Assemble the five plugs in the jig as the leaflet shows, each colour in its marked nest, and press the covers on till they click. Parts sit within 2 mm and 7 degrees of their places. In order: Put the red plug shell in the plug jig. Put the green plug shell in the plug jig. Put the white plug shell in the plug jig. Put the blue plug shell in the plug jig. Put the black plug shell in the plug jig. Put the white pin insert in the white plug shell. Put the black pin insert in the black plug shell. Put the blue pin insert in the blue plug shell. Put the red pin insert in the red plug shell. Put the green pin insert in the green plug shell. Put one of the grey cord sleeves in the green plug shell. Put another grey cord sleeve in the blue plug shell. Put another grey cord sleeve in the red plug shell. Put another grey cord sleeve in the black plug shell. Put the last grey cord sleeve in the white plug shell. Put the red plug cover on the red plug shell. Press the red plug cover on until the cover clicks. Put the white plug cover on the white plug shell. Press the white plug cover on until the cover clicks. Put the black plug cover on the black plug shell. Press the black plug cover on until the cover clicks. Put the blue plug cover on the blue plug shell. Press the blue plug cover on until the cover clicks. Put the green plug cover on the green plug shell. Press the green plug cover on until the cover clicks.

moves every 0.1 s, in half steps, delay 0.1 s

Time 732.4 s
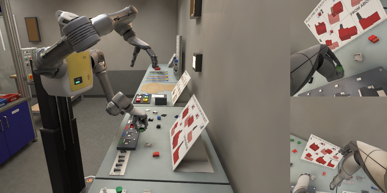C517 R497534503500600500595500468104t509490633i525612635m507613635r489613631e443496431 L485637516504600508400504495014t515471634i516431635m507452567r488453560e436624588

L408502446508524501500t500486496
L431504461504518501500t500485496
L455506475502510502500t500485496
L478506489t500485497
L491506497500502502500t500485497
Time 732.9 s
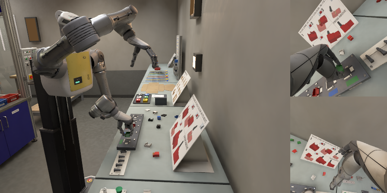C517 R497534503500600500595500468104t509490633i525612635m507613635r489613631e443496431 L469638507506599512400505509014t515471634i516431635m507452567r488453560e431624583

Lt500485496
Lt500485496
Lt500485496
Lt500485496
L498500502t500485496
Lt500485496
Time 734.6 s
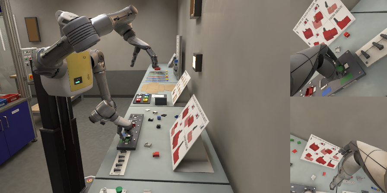C517 R497534503500600500595500468104t509490633i525612635m507613635r489613631e443496431 L469646507505599511400503509014t515471634i516431635m507452567r488453560e429625586

L499498506486500500500t500486496
L499498506484500501500t500486496
L499498506486500500500t500485496
L499500506490500502500t500485496
L498498502496500501500t500485496
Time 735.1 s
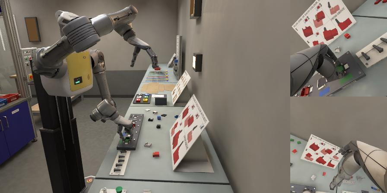C517 R497534503500600500595500468104t509490633i525612635m507613635r489613631e443496430 L469646507504600500400504509014t515471634i516431635m507452567r488453560e428626591

Lt499486496
Lt499485496
Lt499485496
Lt499492498i501507498
Lt500500501i500501500
L498500502t500501500i500499500
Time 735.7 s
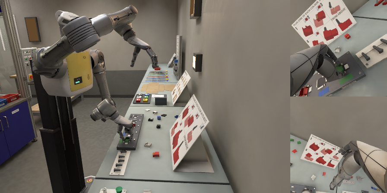C517 R497534503500600500595500468104t509490633i525612635m507613635r489613631e443496431 L469646507503600500400503509015t515472634i516430635m507452567r488453560e428626591

hold
Lt500500499i500499500
Lt500501500i500499500
Lt499505500i500495500m500500501
Lt499506500i500494500m500501506r500502505
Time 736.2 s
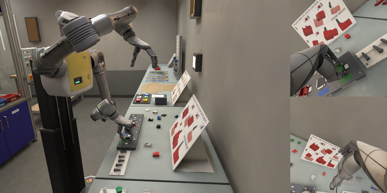C517 R497534503500600500595500468104t509490633i525612635m507613635r489613631e443496431 L469646507503600500400503509018t515474634i516428636m507452567r488453560e428626591

Lt499504500m500502508r500501505
Lt500500501i500498500m500502508r501501506
L498486502t500498500m499500506r501501506
L498464502m499499504
L512450500500504500500t500500499i500498500m500500502r500502504
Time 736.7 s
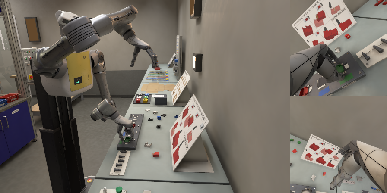C517 R497534503500600500595500468104t509490633i525612635m507613635r489613631e443496431 L469644507503600500400503509023t514477634i516422636m507454578r489455568e428626590

L536448498500510500500t500501500m500500502e544488487
L566460497500516500500e564482497
L598480494500522500500e579478509
L612496493500526500500e580474517
L611506496500526500500e592464531
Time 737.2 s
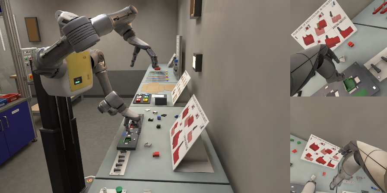C517 R497535503500600500595500468104t509490633i525612635m507613635r489613631e443496431 L487635506503600500403503523025t514478634i516420636m507453580r489457571e445621590

L585514496498520498500e592460541
L547522500498512498500e561472537
L517524503e524488520
L502516502498502500500
L498508500
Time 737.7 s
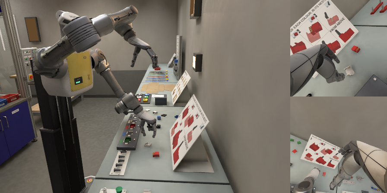C517 R497534503500600500595500468104t509490633i525612635m507613635r489613631e443496431 L502640505503600499407503536025t514478634i516420636m507453580r489457571e458615597

L498504502
hold
hold
hold
hold
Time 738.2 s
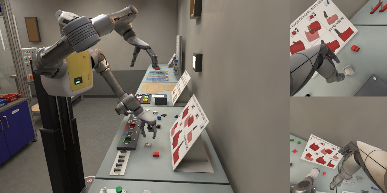C517 R497534503500600500595500468104t509490633i525612635m507613635r489613631e443496431 L502641505503600499407503536025t514478634i516420636m507453580r489457571e458615598

L496512501
L496528501
L498538500
L498540500
L498530502
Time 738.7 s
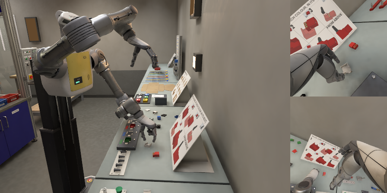C517 R497534503500600500595500468104t509490633i525612635m507613635r489613631e443496431 L502648505502600499407503536025t514478634i516420636m507453580r489457571e455617599

L498518502
hold
hold
Lt500498500i500503500
Lt501495500i500506500
Lt501495500i500506500
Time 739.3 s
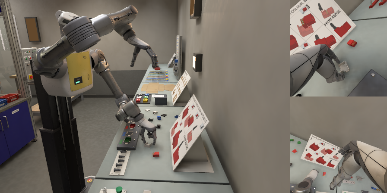C517 R497534503500600500595500468104t509490633i525612635m507613635r489613631e443496431 L502651505503600499407503536023t514477634i516422636m507453580r489457571e454617599

Lt501495500i500507500
Lt501496500i500507500
Lt501496500i500507500
Lt500498500i500504499
Lt500492498i501509497m500500498r500500499
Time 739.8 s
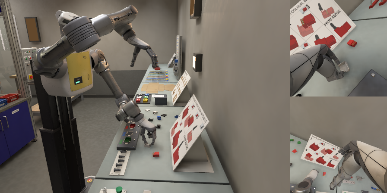C517 R497534503500600500595500468104t509490633i525612635m507613635r489613631e443496431 L502651505503600499407503536015t515472635i516429636m507453580r489457571e454617599

Lt501486496i502513495m500500496r500500497
Lt501485496i502514496
Lt501484496i502514496m500500497r500500497
Lt501485496m500500497r500500497
Lt501485496m500500497r500500497
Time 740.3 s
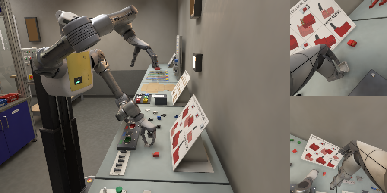C517 R497534503500600500595500468104t509490633i525612635m507613635r489613631e443496431 L502651505503600499407503536013t515471634i516430635m507453576r489457567e454617599

Lt501485496m500500497r500500497
Lt501485496i502515496m500500497r500499497
L498494500t501485496m500500497r500499497
L498476500t501485496m500500497
L496454503500504498500t501485496m500499497r500499498
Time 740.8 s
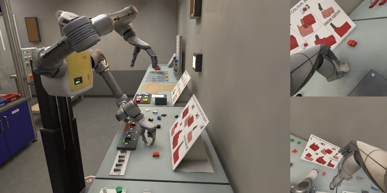C517 R497534503500600500595500468104t509490633i525612635m507613635r489613631e443496431 L502650505503600499407503536013t515471634i516430636m507453571r489456563e455617599

L496442511500524500500t501485496e535482525
L496442525498546502500t501485496r500499499e550470559
L496458551498564502500t501485496m500499499r500498499e554458603
L492476576496578503500t501485496e553442637
L490490587497584505500t501485496
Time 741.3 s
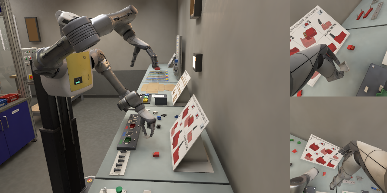C517 R497534503500600500595500468104t509490633i525612635m507613635r489613631e443496430 L501638512502600497427503569014t515471634i516430636m507452568r489454561e466608620

L490496589497586507500t501485496
L490498587499586506500t501485496
L490498585499586506500t501485496
L490498587499584508500t500485496
L492496586501582508500t500485496e548390535
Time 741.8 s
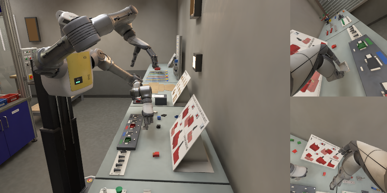C517 R497534503500600500595500468104t509490633i525612635m507613635r489613631e443496430 L498637536497600498500502600014t515471634i516430636m507451568r489453560e481577648

L488496585501584508500t500485496e536420512
L479494581501586508500t500485496
L470494576503586506500t500485496
L461496571505584505500t500485496
L450498567507584505500t500485496
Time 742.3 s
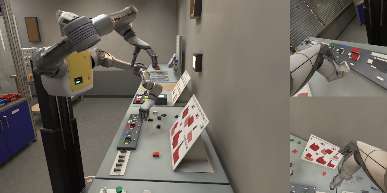C517 R497534503500600500595500468104t509490633i525612635m507613635r489613631e443496431 L492637558494600503572502570014t515471634i516430636m507451568r489453560e487564650

L444498564507584505500t500485496
L443500558507582503500t500485496
L444500554507576503500t500485496
L456502542506556501500t500485496
L470502529504534501500t500485496
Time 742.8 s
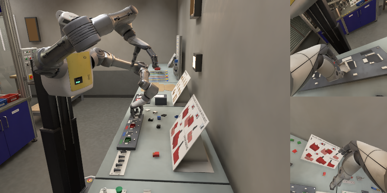C517 R497534503500600500595500468104t509490633i525612635m507613635r489613631e443496431 L478637575497599511600502504014t515471634i516430636m507451568r489453560e489562647

L482504515504516501500t500485496
L491508506502508500500t500485496
Lt500485496
Lt500485496
Lt500485496
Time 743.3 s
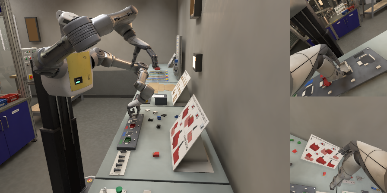C517 R497534503500600500595500468104t509490633i525612635m507613635r489613631e443496431 L475639578499599512600502491014t515471634i516430636m507451568r489453560e489563647

Lt500485496
Lt500485496
Lt500485496
L498500500t500485496
L496512499502500502500t500485496
L495524497t500485496
L497526496t500485496
L496522499t500485496
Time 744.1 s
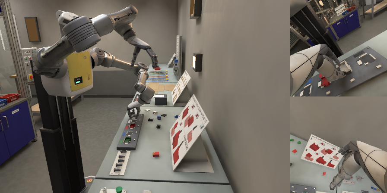C517 R497534503500600500595500468104t509490633i525612635m507613635r489613631e443496431 L475642578498599513600503491014t515471634i516430636m507451568r489453560e489566645

L496516501t500485496
L498510500t499485496
L498504498t499486496
L497500496496498499500t499486496
L498498500490498500500t499486496
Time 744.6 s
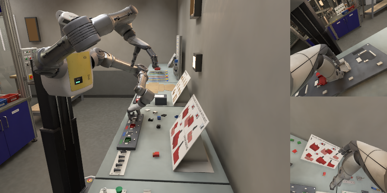C517 R497534503500600500595500468104t509490633i525612635m507613635r489613631e443496431 L475646578498599513600503492014t515471634i516430636m507451568r489453560e488568645

L499498504484500501500t499485496
L497498505484502501500t499485496
L499498504488500502500t499485496
Lt499485496
Lt499485496
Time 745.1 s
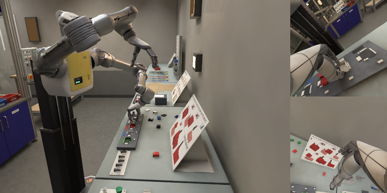C517 R497534503500600500595500468104t509490633i525612635m507613635r489613631e443496430 L475646578497600501600503492014t515471634i516430636m507451568r489453560e485567651

Lt499485496
Lt499485496
Lt499489497i502511497
Lt500496499i501504499
Lt500501500i500499500
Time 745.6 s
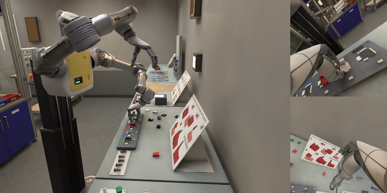C517 R497534503500600500595500468104t509490633i525612635m507613635r489613631e443496431 L475646578497600501600503492015t515471634i516430636m507451568r489453560e485567651

hold
Lt500501500i500499500
hold
Lt500503500i500497500
Lt499505500i500494500m500501504r500501503
Lt499504500i500495500m500502507r500503506
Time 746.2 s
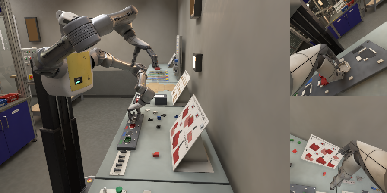C517 R497534503500600500595500468104t509490633i525612635m507613635r489613631e443496431 L475646578497600501600503492019t515474634i516427636m507451568r489453560e485567651

Lt500501500m500502508r500503507
L498494498m500500507r500502507
L496476499m500500505
L500456500500498500500t500501500i500499499r500500503e509470507
L517448505500482500500m500500502
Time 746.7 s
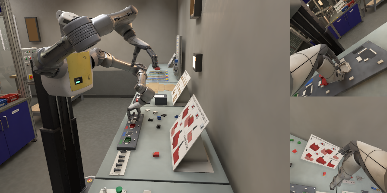C517 R497534503500600500595500468104t509490633i525612635m507613635r489613631e443496431 L475642578497600501600503492022t514476634i516422636m507453578r489457570e486563652

L538454512500462500500i500499500r500500501
L566472521500442500500t500501500
L592488529500426500500
L605496533500420500500
L609500535498418498500
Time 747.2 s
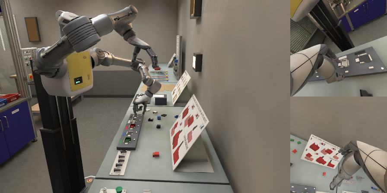C517 R497534503500600500595500468104t509490633i525612635m507613635r489613631e443496430 L493634583497600500591503540024t514477634i516421636m507453580r489457571e481554663

L609500535498418498500e480482528
L607498535500416498500e485484521
L609498533500416498500e487490516
L607500533500418498500
L607498535501416496500
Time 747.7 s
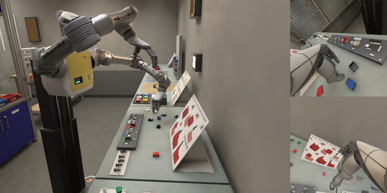C517 R497534503500600500595500468104t509490633i525612635m507613635r489613631e443496430 L523634593497600497536504593024t514478634i516421636m507453580r489457571e476550669

L607498535501416496500
L609498533499416496500
L607500531499418496500e512494490
L598504528501424496500
L583510525501434496500
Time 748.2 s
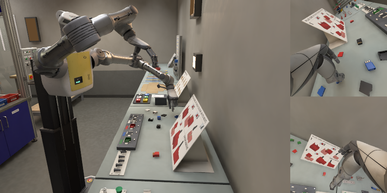C517 R497534503500600500595500468104t509490633i525612635m507613635r489613631e443496430 L553635602499600497460502591024t514478634i516421636m507453580r489457571e477548668

L551520514501454496500
L521524505501474496500
L504522501501486496500
L498514498
L498506498
